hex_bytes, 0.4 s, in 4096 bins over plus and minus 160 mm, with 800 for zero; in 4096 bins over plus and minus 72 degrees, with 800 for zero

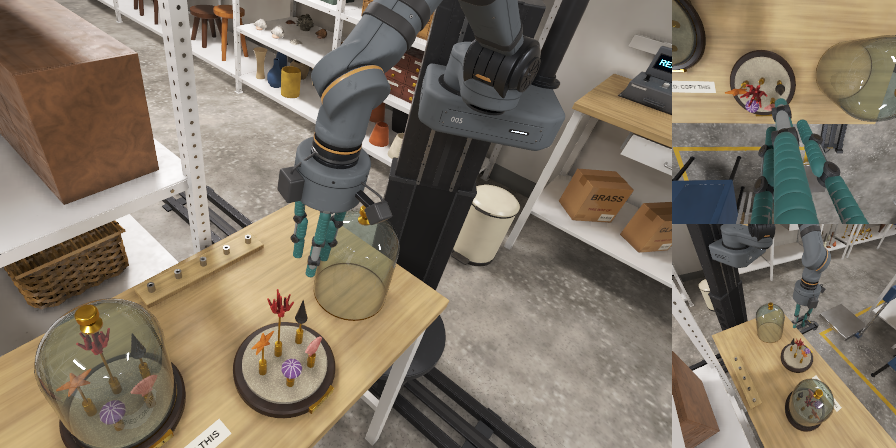R 18 491 484, -7 100 2, -3 -2 100, 34. Base. Camera 759, 8 65 76, 99 -12 0

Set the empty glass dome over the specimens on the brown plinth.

62FAB77A080A7D99149B5800800800
